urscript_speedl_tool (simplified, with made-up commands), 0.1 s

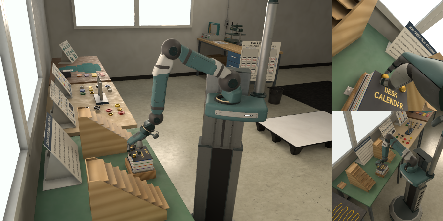R -149 788 1269, 0 100 0, -99 0 -15, 7, tips 17 32 124, 15 64 126, 6 45 70. Base. Camera 1750, 1 38 92, 100 -2 0

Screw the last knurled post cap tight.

speedl(in_tool([0.000, 0.000, 0.000, 0.00, 0.00, 0.00]), a=5)
rq_move(220)
set_thumb([0.006, -0.026, -0.002])
set_index([-0.006, 0.031, -0.001])
set_middle([0.000, 0.000, 0.000])
set_base([0.000, 0.000, 0.00])
